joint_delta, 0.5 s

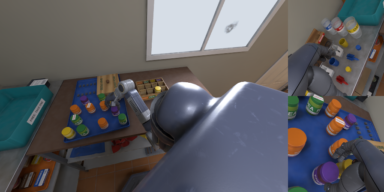R joints 44 20 -23 101 28 -87 -28, 485 -304 91, 0 0 -100, 97 26 0, 56, tips 15 11 125, 24 82 125, 6 82 126, -10 40 66, -22 40 59. L joints 78 83 -52 112 74 -98 32, 429 356 346, 0 0 -100, -99 -15 0, 96, tips 15 12 123, 21 -106 124, 4 -106 125, -13 -107 122, -28 -104 102. Torso joints 621. Base. Head -56 47. Camera 77 -65 662, 38 -56 -73, -83 -56 0

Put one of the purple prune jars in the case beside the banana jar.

R502483500487495525484498t500502500i500498500m500498500r500500500l500500500 B500500500
